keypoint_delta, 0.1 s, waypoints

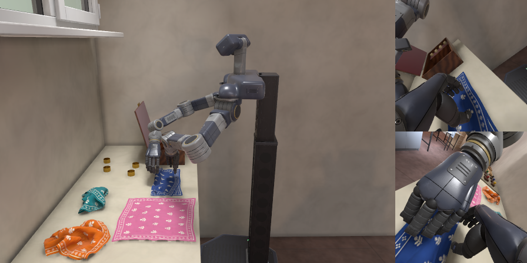R -217 667 1495, 0 100 -2, 1 -2 -100, 50, tips 15 15 124, 21 79 126, 4 80 125, -12 79 122, -27 82 109. L -117 665 1496, 0 100 3, 1 3 -100, 50, tips 15 -14 124, 21 -79 126, 4 -80 125, -13 -79 122, -28 -81 109. Base. Camera 1542, 0 29 96, 100 0 0

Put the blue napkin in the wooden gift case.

R500508500501501499500501499t500500500i500500500m500500500r500500500l500501500 L500509500500500500501500500t500500500i500500500m500500500r500500500l500500500 B500500500
